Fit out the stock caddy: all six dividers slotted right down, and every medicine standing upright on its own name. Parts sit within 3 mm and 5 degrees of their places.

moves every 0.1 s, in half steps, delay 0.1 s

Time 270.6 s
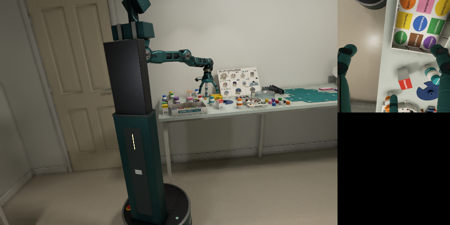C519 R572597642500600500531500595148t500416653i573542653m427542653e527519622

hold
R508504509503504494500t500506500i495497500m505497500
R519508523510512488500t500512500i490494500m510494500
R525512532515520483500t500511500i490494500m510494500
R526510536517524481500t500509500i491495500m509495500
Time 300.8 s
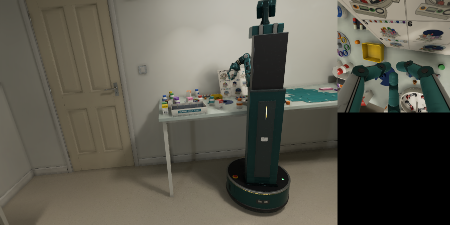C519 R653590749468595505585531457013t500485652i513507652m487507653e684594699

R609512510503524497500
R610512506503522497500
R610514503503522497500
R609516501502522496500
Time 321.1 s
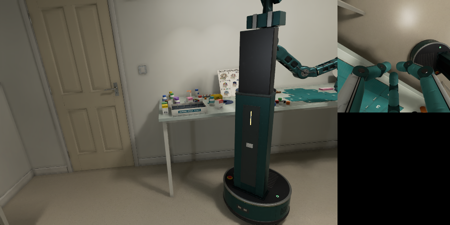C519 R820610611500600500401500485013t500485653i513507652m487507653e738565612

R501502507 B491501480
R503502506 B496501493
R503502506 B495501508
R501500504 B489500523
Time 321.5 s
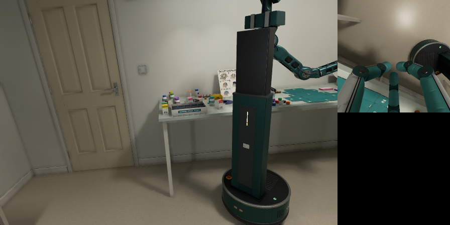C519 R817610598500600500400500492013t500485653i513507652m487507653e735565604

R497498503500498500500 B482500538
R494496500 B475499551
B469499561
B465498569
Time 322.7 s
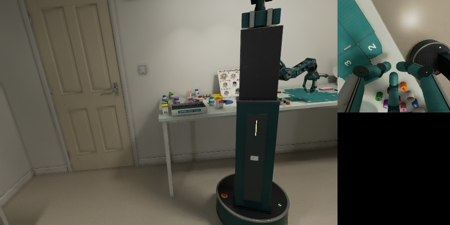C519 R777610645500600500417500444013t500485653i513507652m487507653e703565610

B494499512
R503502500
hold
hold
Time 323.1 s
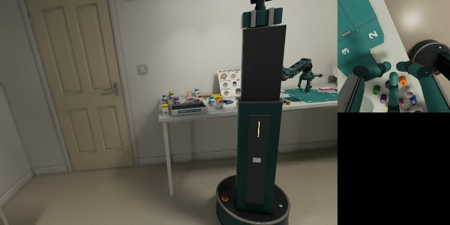C519 R772610648500600500420500440013t500485653i513507652m487507653e699565610

hold
hold
hold
hold
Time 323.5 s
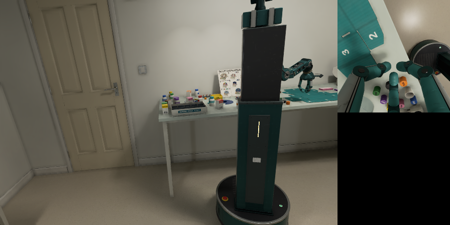C519 R773610648500600500420500440013t500485653i513507652m487507653e700565610

hold
B502500501
B509500505
B519500511
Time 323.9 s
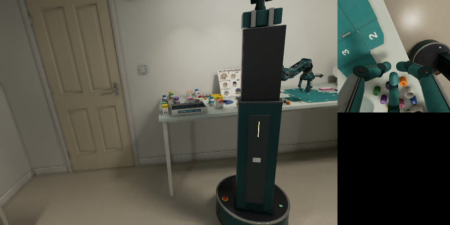C519 R773610648500600500420500440013t500485653i513507652m487507653e700565610

B531501519
B542501526
R500504511 B551502530
B558502533
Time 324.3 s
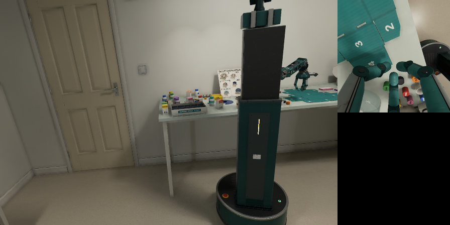C519 R772610665500600501423500437013t500485653i513507652m487507653e701565625

B562502534
B565502535
B566503536
B564503535
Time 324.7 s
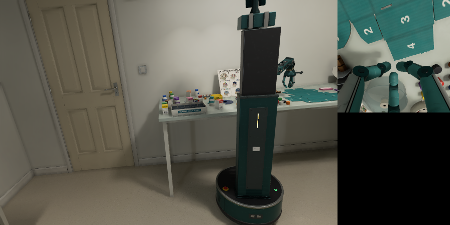C519 R766610705500600500429500429013t500485653i513507652m487507653e700565657

R499500501 B561502532
B555502528
B547502525
B538501520
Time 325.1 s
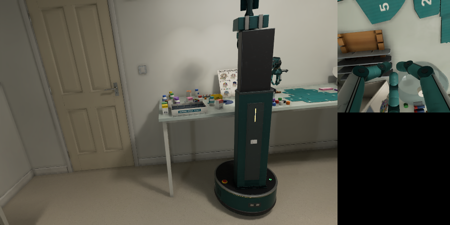C519 R757611744500600500437500422013t500485653i513507652m487507653e696565688

B527501513
R502498493 B515501507
hold
hold
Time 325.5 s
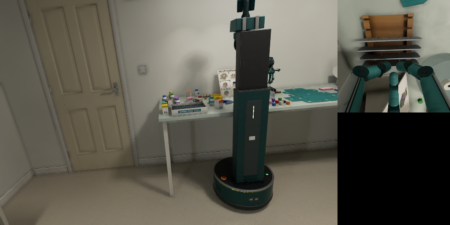C519 R751611761500600500441500419013t500485653i513507652m487507653e693565703

hold
hold
hold
R491510508 B500500500
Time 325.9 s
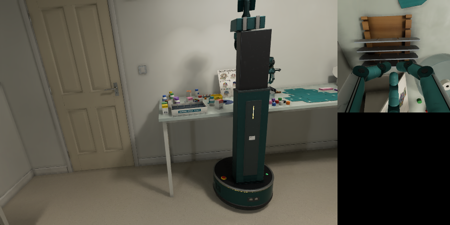C519 R752610760500600500440500420013t500485653i513507652m487507653e693565703

R484516510500498500500
R480520511500496500500
R480518511500496500500
R481514512500496500500
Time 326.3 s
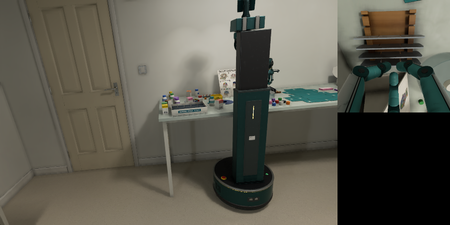C519 R749613762500600500442500419013t500485653i513507652m487507653e691567703

R481514512
R488530508500498500500
R497546503
R499548499
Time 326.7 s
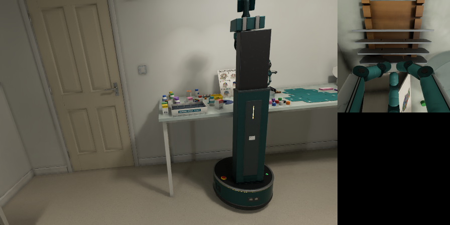C519 R746618764500600500443500418013t500485653i513507652m487507653e689568703

R500542500t500503500i498499500m503498500
R500526500t500506500i496498500m505497500
R500510500i496497500
R500502500t500506500i495497500
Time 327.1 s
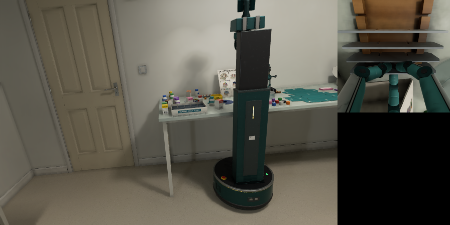C519 R746626764500600500444500417009t500488653i511507653m489506653e689568703

Rt500506499i499500499m500500499
Rt500507496i493496495m509495495
Rt500516490i480489486m523487485
Rt500524483i471483475m533481473
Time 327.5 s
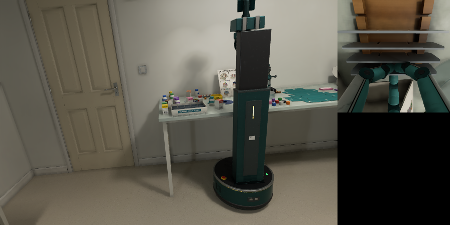C519 R746627764500600500443500417003t500492653i508505652m489506653e689568703

Rt500525482i470483473m534480470
R500494500t500525482
R500472500
R500444500
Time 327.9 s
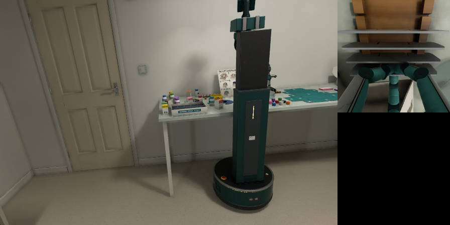C519 R746626764500600500444500417000t500494651i506503650m491505652e689569703

R500416500
R497398494500498500500
R492396474504492502500
R486406453511484503500
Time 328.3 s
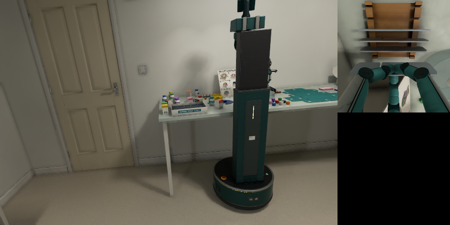C519 R746610763500600500444500417000t500494651i506503650m491505652e690567704

R475420433514476503500
R464430424517470503500
R448448425518466502500
R435466432518466499500
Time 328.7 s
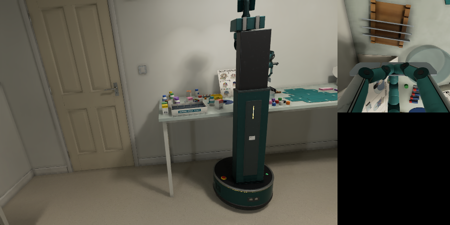C519 R741591751498599511458509410000t500494651i506503650m491505652e690572695

R421486440517468498500
R409502448518468496500
R399516458519468493500
R396526466517468492500
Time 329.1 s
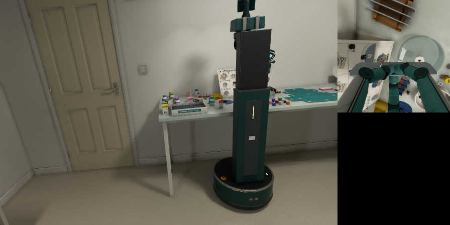C519 R725587738497597524481523405000t500494651i506503650m491505652e683582683

R395532473516470493500
R393536480514470492500
R393536489514470489500
R393536494512470489500
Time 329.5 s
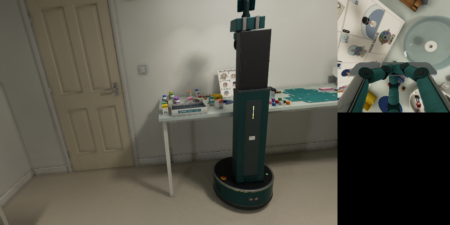C519 R702593732497594535505535406000t500494651i506503650m491505652e663591671

R394536499509470489500
R394534504507470487500
R392532511506468486500
R394528516505466487500
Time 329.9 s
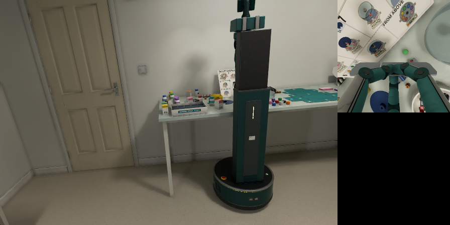C519 R679601731498591541529540413000t500494651i506503650m491505652e643593659

R396524519503464489500
R396520521502464487500
R398518520502464487500
R398516517500464489500
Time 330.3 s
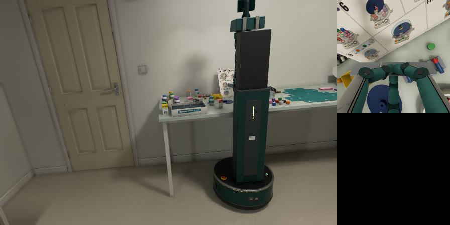C519 R656606735497590543554538425000t500494651i506503650m491505652e638592647

R396512510500464492500
R395510503500462492500
R396508492500462492500
R394504485500464492500
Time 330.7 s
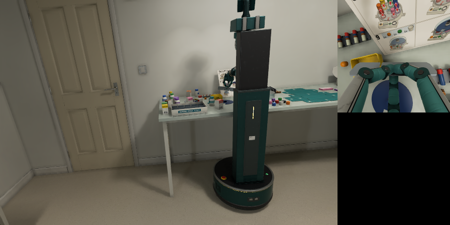C519 R634609736493591542575532443000t500494651i506503650m491505652e644591644

R395496476500464492500
R396490472500462492500
R399484469500462492500
R403478468497464491500
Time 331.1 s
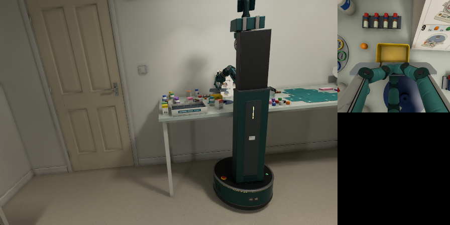C519 R611609731489591540590526466000t500494651i506503650m491505652e650592647

R407472467495464489500
R412468468493464487500
R417466465493464487500
R422466461493464487500
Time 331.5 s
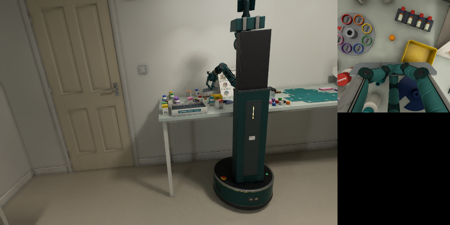C519 R591603723487593534598517491000t500494651i506503650m491505652e646593660

R426470454492464488500
R432476449492464488500
R438484440492464491500
R442492431492464491500
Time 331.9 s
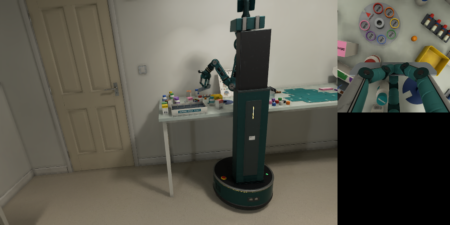C519 R575597713489596527598507517000t500494651i506503650m491505652e633591672

R448502422492464491500
R454510417492464491500
R461516416492464491500
R467520416493462493500
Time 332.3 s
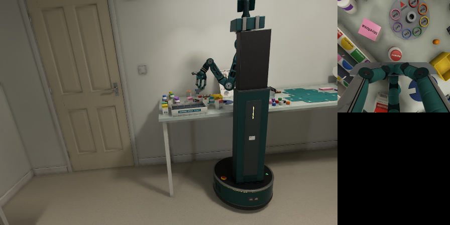C519 R564597696490598518590501543000t500494651i506503650m491505652e625590672

R471524420493462493500
R474524423492464491500
R478524430490464490500
R479524434489464491500
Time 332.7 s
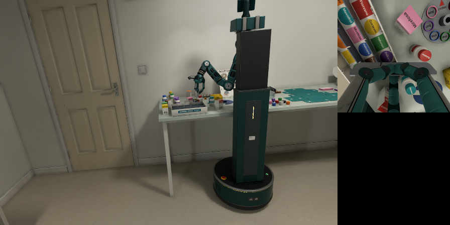C519 R558602678492599511575498566000t500494651i506503650m491505652e622589669

R482526440489464491500
R486528444490466493500
R488532456492472494500
R492534469494480494500
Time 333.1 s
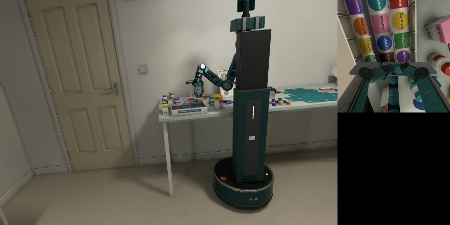C519 R554608665498600503555499584000t500494651i506503650m491505652e618588667

R496522484497488497500
hold
hold
hold
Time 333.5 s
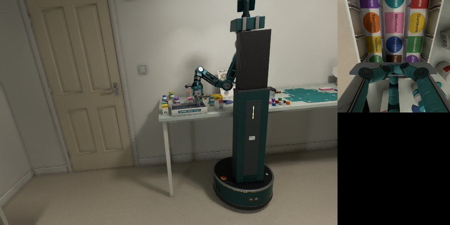C519 R553613660500600501546499589000t500494651i506503650m491505652e617588666

hold
R499508501
R499514501
R499520501
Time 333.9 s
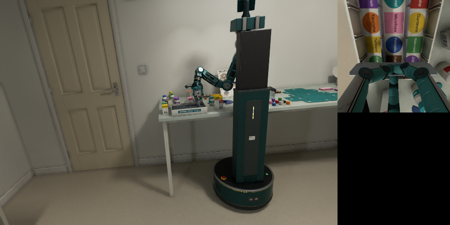C519 R553614661500600500546500589000t500494651i506503650m491505652e618588666

R499522501
R501530501
R501536501
R500538500
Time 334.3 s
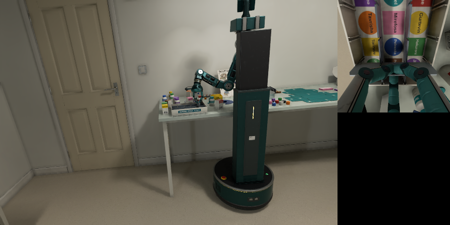C519 R553619661500600500546500589000t500494651i506503650m491505652e620589666

R500536500
R501530499
R501522499
R501512499
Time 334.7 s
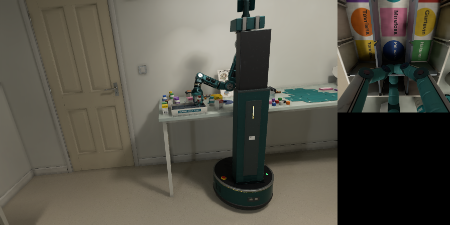C519 R553627661500600500546500589000t500494651i506503650m491505652e622590665

hold
R501506501
hold
Rt500524483i472484475m533481471
